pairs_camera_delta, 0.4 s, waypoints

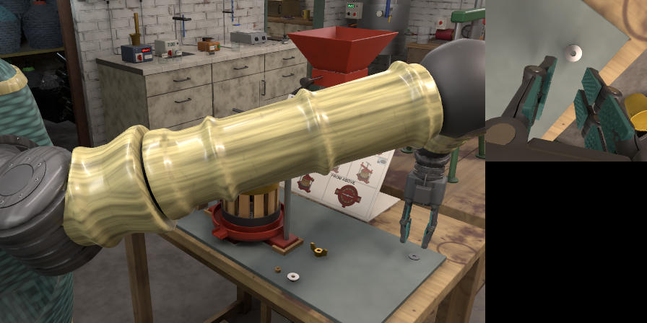R 404 171 1053, -7 96 28, 87 20 -46, 34. Base. Camera 652, 0 -92 -39

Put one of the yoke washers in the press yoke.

position x=+0 y=+50 z=+17 | base forward=+0 left=+0 turn_left=+0.0
